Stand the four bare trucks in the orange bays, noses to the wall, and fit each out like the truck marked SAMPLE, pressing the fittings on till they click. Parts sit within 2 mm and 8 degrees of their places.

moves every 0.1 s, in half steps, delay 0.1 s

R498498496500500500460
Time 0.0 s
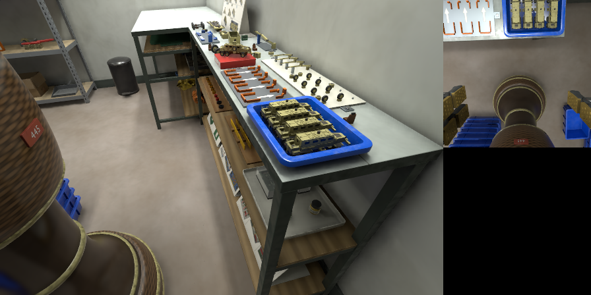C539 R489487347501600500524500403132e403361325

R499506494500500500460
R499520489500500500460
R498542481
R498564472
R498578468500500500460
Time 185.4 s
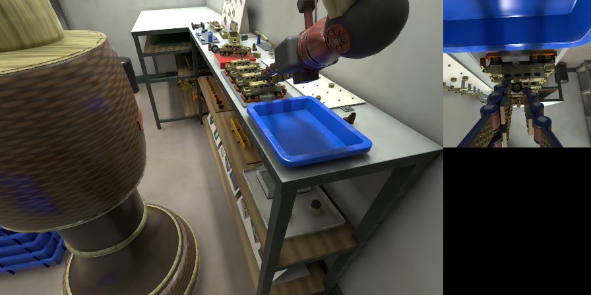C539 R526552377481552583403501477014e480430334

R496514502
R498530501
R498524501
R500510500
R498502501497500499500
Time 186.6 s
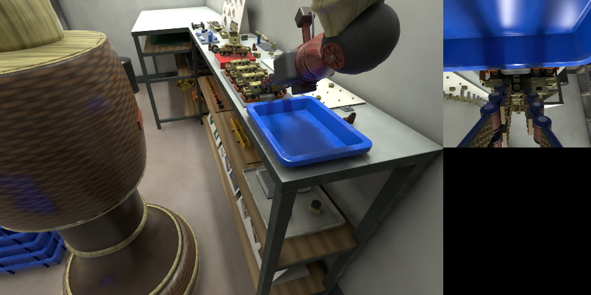C539 R526558377481553583403500477014e482434333

hold
hold
R496498502
hold
R498492501
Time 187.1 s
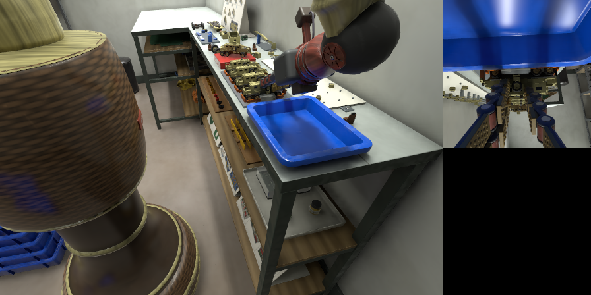C539 R526558377481553583403500477021e482434333

R500484504
R503484505500500500489
R507490506
R509496505
hold
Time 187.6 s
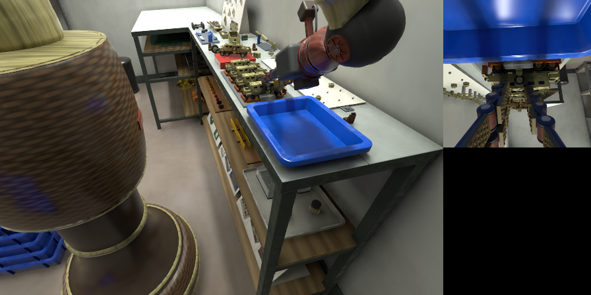C539 R528556378481553583403500477021e482433334

hold
R496496500499500498482
hold
R496498502500500500500
R498498501
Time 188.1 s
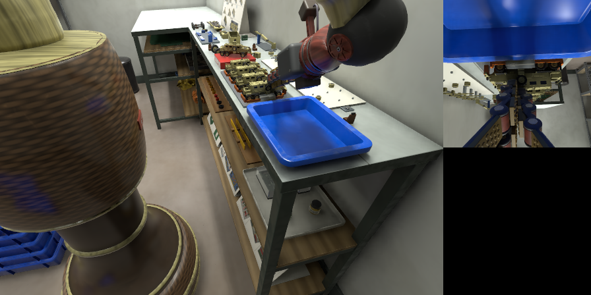C539 R528556378481553582403501477000e482433334

R498498501
R498502501
R496508502
R495516503
R493522503
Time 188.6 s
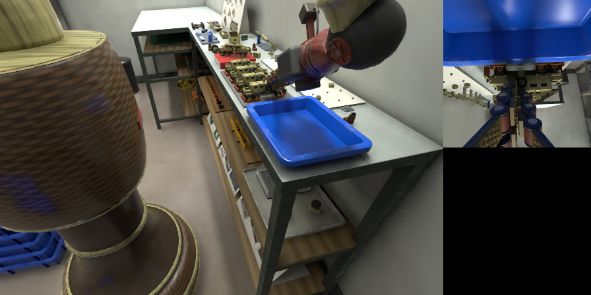C539 R528557378481553583403501477000e483434334

R491522504
hold
hold
R495494504497500499500
R500474504
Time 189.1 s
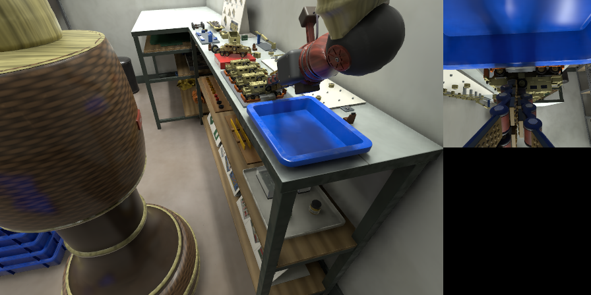C539 R528557378481552583403501477000e483435334

R510466515489498496500
R517470527479498492518
R525480539469498490500
R532488545464498490500
R537492545464496490500
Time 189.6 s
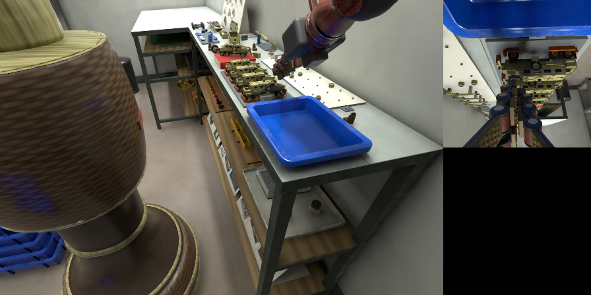C539 R534552386484570570403502476000e478423344

R535494545464496490500
R533494546462498489500
R533490546462498489500
R533492546464498489500
R534494548464498489500e501496562
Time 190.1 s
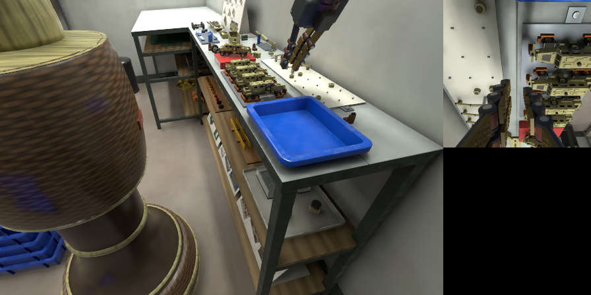C539 R544550399490590541404502472018e475415361

R534494548464498490500e503504563
R533496546464498490500e507512565
R535498545464498489500
R534506544464498489500
R535516545464498489500
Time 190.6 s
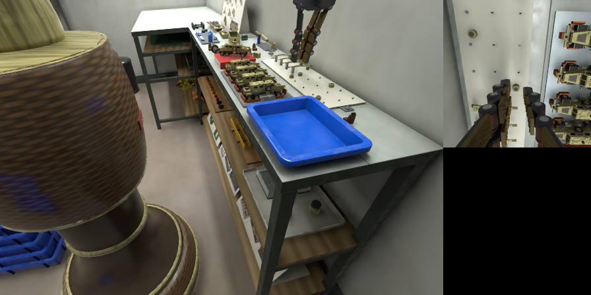C539 R554551413499600508405501470018e476417379

R530528541466498489500
R519538526477498493500
R507540510489498496500
R499524498
hold
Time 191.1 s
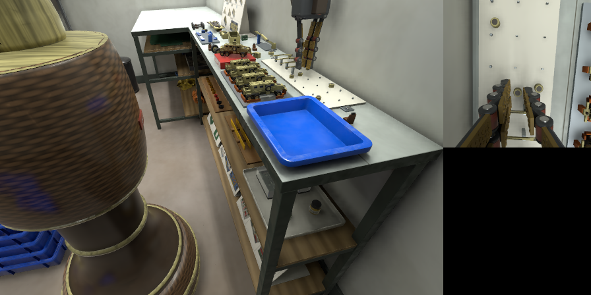C539 R559560420504599490405500468018e480427390

hold
hold
hold
hold
R500498496
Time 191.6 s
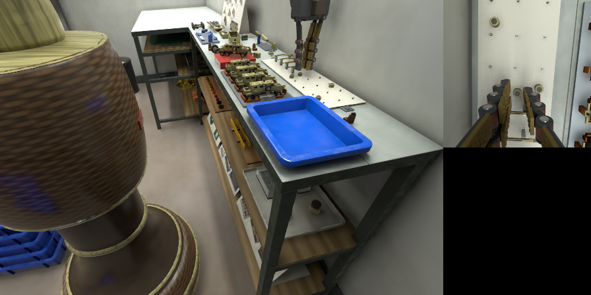C539 R559560420504599491405501468018e480427390

R501498493
hold
hold
hold
R497506499
R496514497
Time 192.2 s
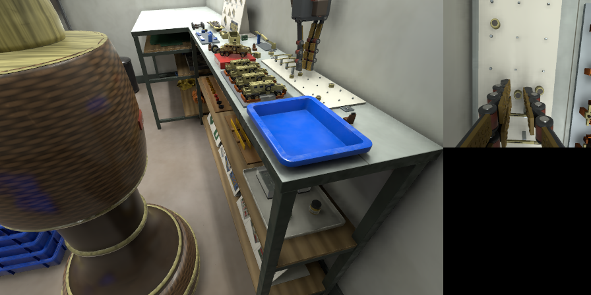C539 R559560420504599491405501468018e480428390

R496518497
R497512499
R497504499
hold
R498496496500502500489
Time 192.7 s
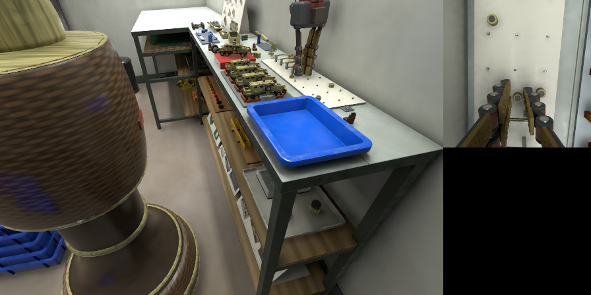C539 R559564420504599491405501468018e481430390

hold
hold
hold
hold
hold
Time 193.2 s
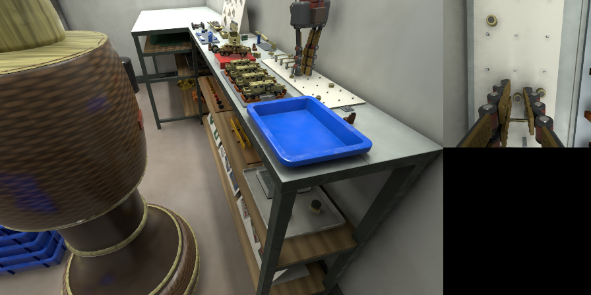C539 R559564420504599490405501469014e481430390

hold
hold
hold
hold
hold
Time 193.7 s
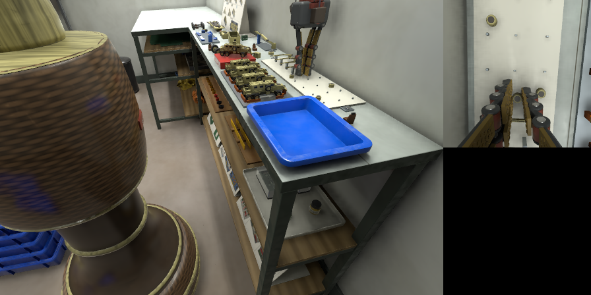C539 R559564420504599490405501469012e481430390

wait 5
R496482497
R495464498500498500500
R487446502500490500500
R478442504500480500500
R470450507500474500500
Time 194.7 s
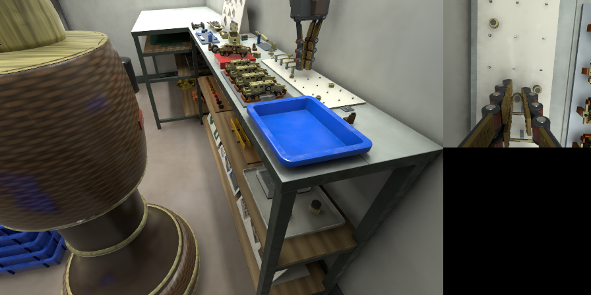C539 R558558420504599491406501466012e479425389

R467466509500470500500
R466480507500470500500
R466488507500470500500
R466492507501470502500
R466492507499468503500
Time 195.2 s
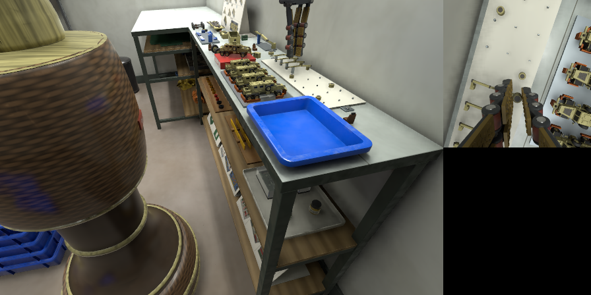C539 R549550423508599492419502441012e470416389

R464494508500468500500
R462496509500466500500
R460496510500464500500
R460496508501464502500
R460498508500464500500
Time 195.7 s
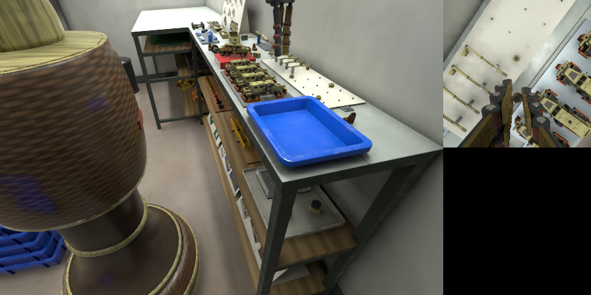C539 R538550426510599494445501417012e463410389

R460496510500464500500
R459496511500462500500
R460496508501462502500
R460496508501464502500
R460496510500464500500
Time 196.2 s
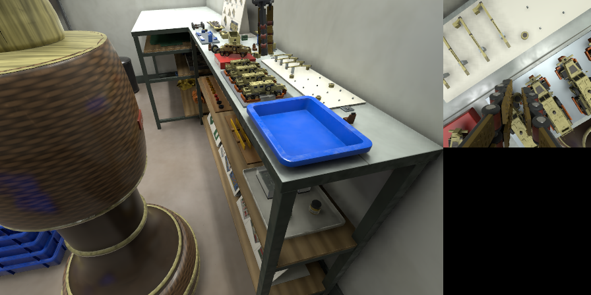C539 R527549429511599498477501403012e456406389

R460498510500462500500
R460498508500462500500
R460496508500464500500
R462496509501466502500
R470496507501474502500
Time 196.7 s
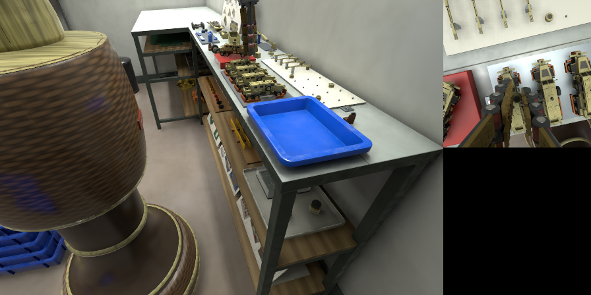C539 R516550432512599501512500401012e451403388

R479498503500482500500
R489496501
hold
R499496498501500502500
hold
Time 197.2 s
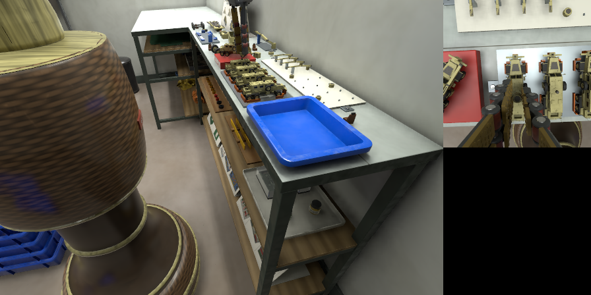C539 R513549433512599503523500403012e449402388

hold
R499504498
R497512499
R497512499
R499506498
